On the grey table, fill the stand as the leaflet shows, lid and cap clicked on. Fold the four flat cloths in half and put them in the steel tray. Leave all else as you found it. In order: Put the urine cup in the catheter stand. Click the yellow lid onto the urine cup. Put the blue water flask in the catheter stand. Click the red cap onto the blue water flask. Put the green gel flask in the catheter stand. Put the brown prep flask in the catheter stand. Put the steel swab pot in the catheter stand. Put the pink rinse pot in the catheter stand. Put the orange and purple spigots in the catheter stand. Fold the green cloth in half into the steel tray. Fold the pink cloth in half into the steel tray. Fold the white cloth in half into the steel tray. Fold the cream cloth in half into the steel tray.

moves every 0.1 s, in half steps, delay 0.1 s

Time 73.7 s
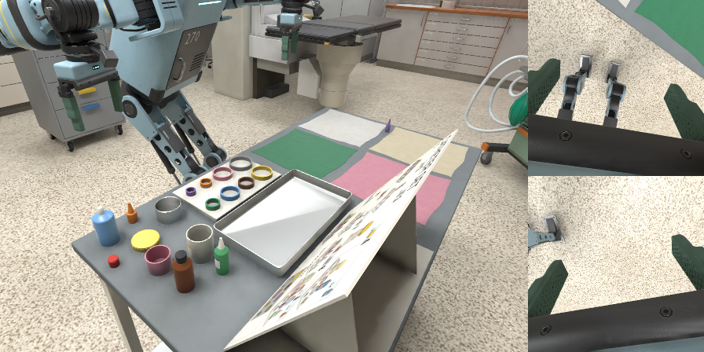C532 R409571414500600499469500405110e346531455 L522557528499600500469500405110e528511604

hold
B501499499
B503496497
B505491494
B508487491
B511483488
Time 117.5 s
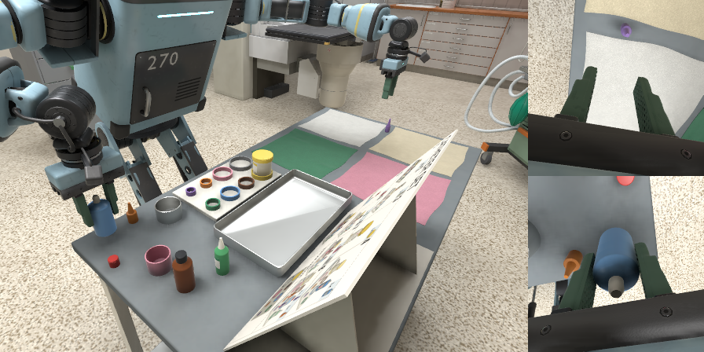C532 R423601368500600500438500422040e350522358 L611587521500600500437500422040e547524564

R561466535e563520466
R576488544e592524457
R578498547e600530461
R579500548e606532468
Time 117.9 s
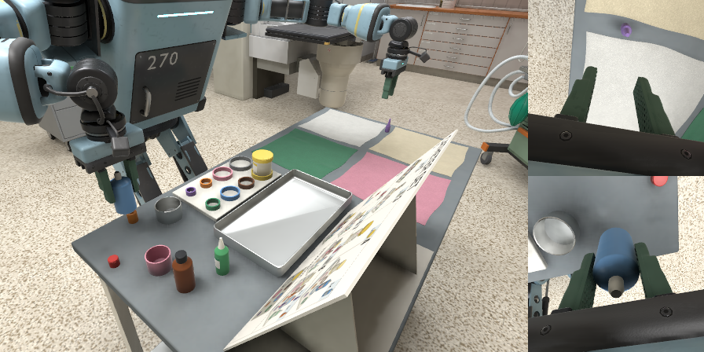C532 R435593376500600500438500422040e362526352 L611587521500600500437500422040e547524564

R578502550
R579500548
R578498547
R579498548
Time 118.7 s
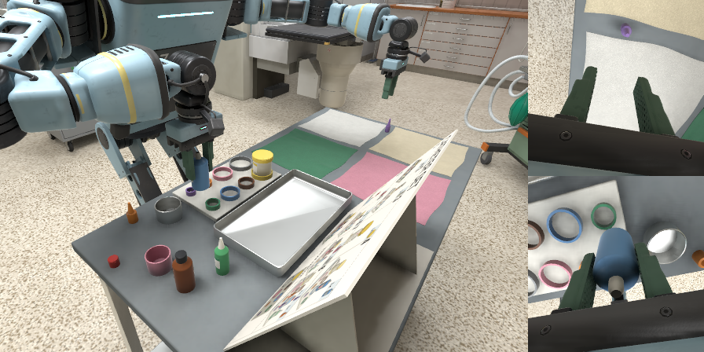C532 R469593397500600500438500422040e409537349 L611587521500600500437500422040e547524564

R556520536
R535534523
R516538510
R504530502
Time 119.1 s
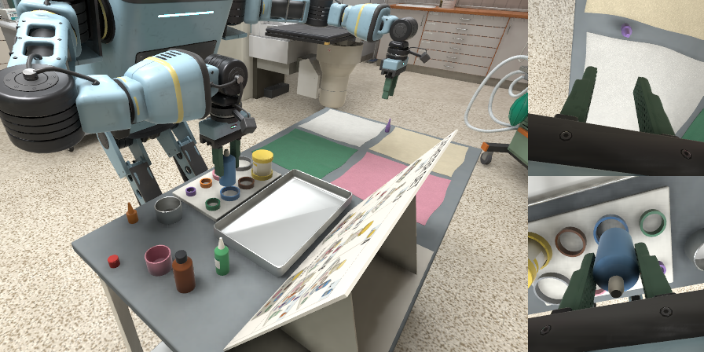C532 R481597405500600500438500422040e424540354 L611587521500600500437500422040e547524564

R499518498
hold
hold
hold
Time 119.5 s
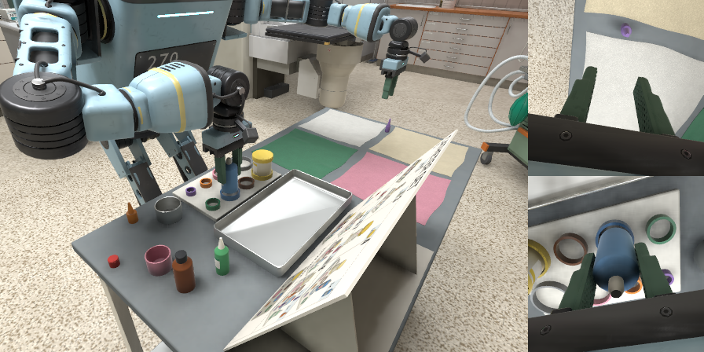C532 R482601405500600500438500422040e424543355 L611587521500600500437500422040e547524564

R500502500
R501508502
R501512502
R500514500
R500516500
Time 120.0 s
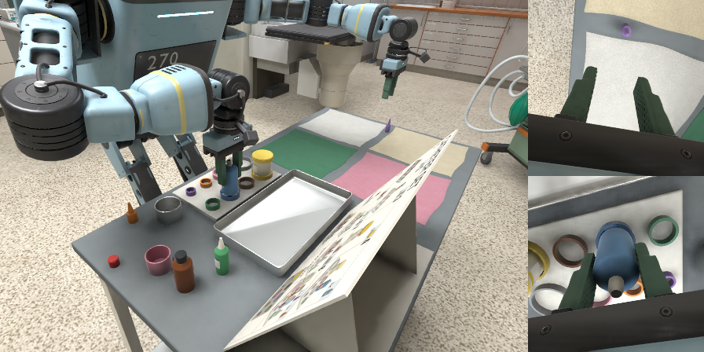C532 R482603406500600500438500422040e424543355 L611587521500600500437500422040e547524564

R498516501
R498512501
R500508500
R502506499
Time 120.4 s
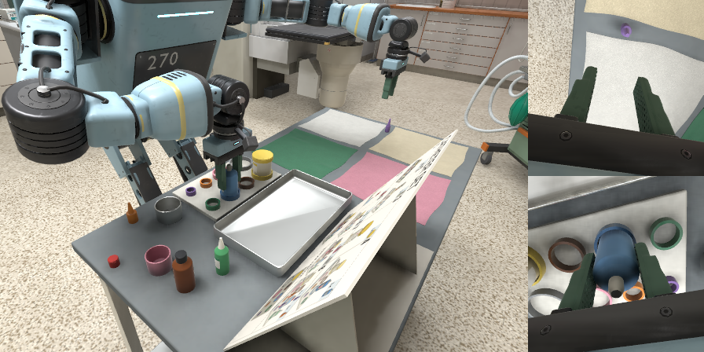C532 R482606406500600500438500422040e423545355 L611587521500600500437500422040e547524564

hold
hold
R500504500500500500514
R500502500
hold
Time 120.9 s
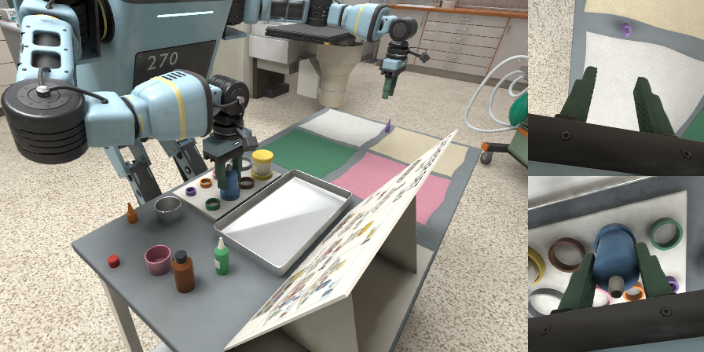C532 R482606406500600500438500422048e423545355 L611587521500600500437500422040e547524564

hold
hold
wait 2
R500486500
R500470500
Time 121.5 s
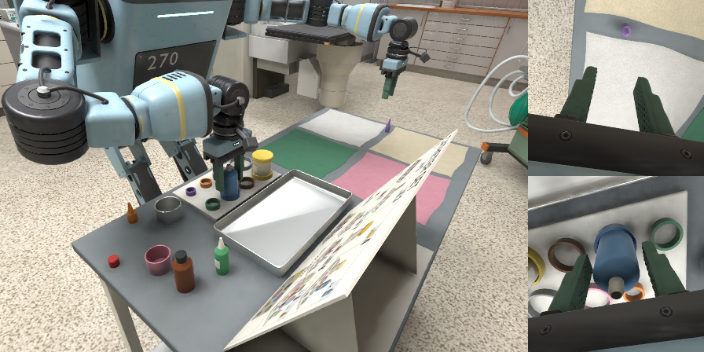C532 R482606406500600500438500422054e423545355 L611587521500600500437500422040e547524564

R500454500
R497444497e504466492
R484436484
R467440467
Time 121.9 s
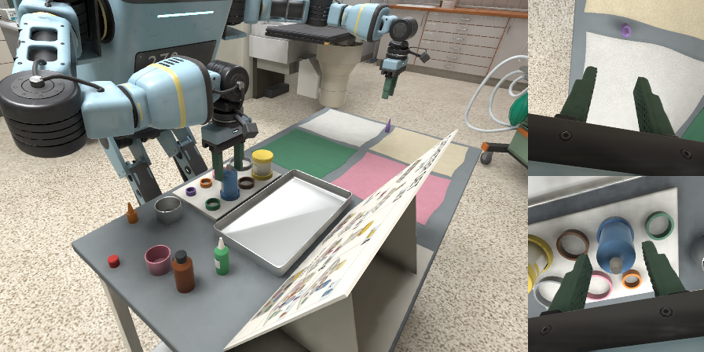C532 R482597406500600500438500422054e424541354 L611587521500600500437500422040e547524564

R448466447
R436492433500500500496
R431506430
R431508427
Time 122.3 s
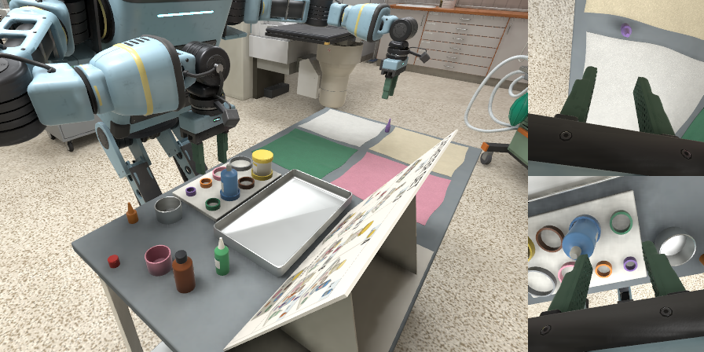C532 R472589395500600501438501422054e410535348 L611587521500600500437500422040e547523564

R432508429498500501496e397478492
R430508428
R431506430500500500496
R431506430
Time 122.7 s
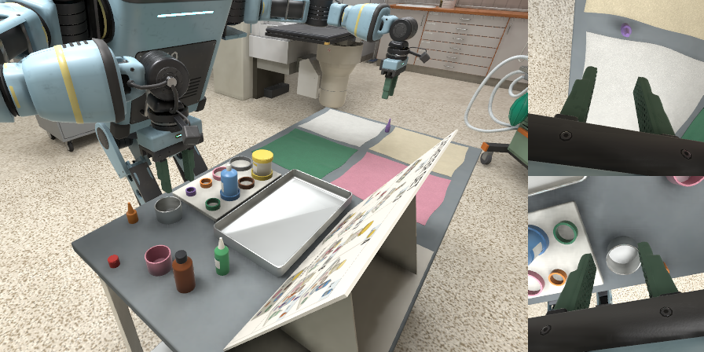C532 R457591379500600500438500422046e387531347 L611587521500600500437500422040e547524564

R432506429501500502497
R431508427
R431514430
R438522435
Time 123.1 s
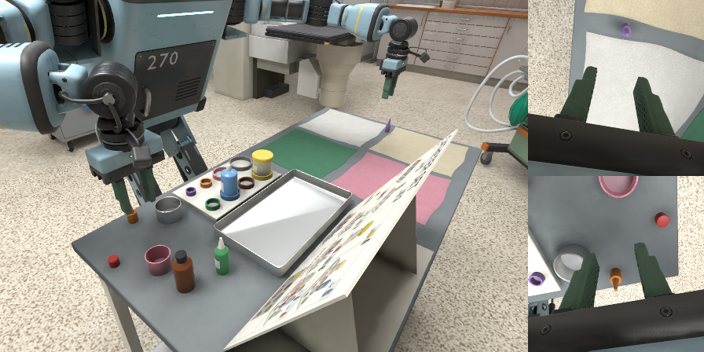C532 R442592363500600501438500422039e366527351 L611587521500600500437500422040e547524564

R456544453
R477564475
R492570491
R500564497
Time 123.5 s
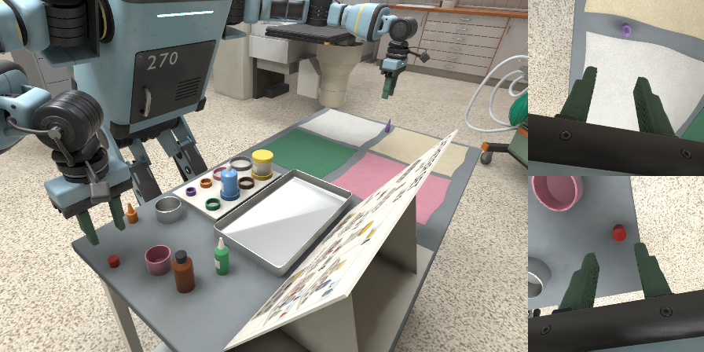C532 R432601353500600501438500422039e358526354 L611587521500600500437500422040e547524564

R502556499
R500546500
R500534500
R501522502
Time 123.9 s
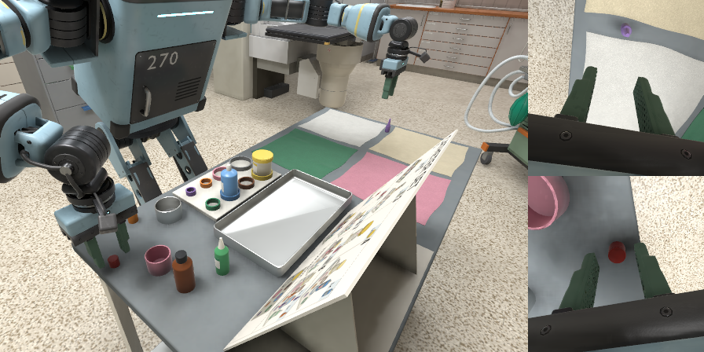C532 R432614352499600500438500422039e360530353 L611587521500600500437500422040e547524564

R500512500
hold
hold
hold
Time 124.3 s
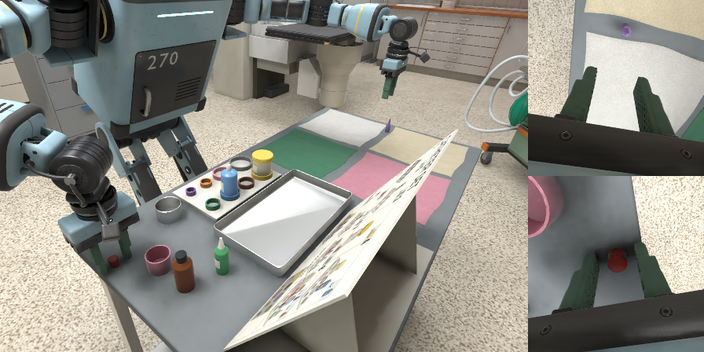C532 R432617352500600500438500422039e361531353 L611587521500600500437500422040e547524564

R500498500500500500461
hold
R500500500
Re503494497
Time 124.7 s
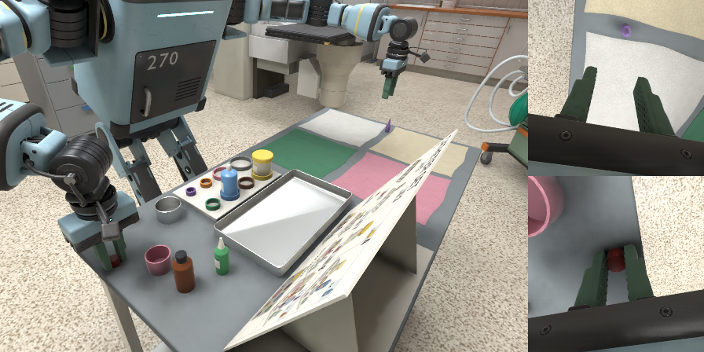C532 R432617352500600500438500421019e361531353 L611587521500600500437500422040e547524564

hold
hold
hold
hold
R500488500
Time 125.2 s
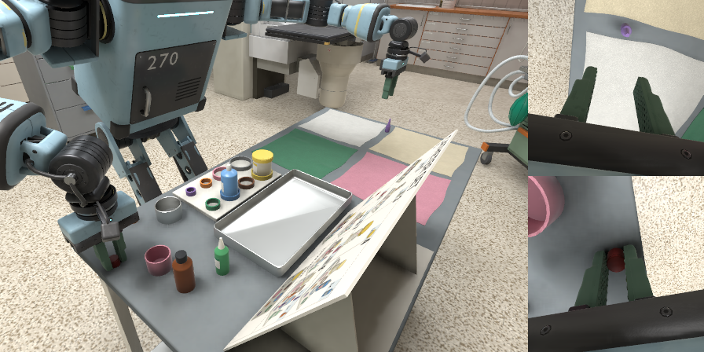C532 R432617352500600500438500421018e362530353 L611587521500600500437500422040e547524564

R500472500
R500456500
R500442500
R501426502
